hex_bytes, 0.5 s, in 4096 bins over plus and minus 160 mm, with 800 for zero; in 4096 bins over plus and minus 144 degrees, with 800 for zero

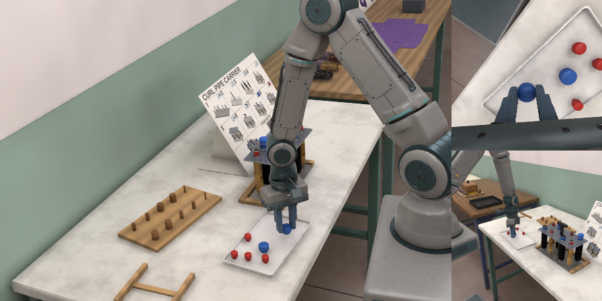R 70 851 1203, 0 100 1, -94 0 -34, 25. Base. Camera 906, -5 46 89, 99 10 0

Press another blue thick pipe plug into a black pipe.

3F159B3967FE802760FFF800800800
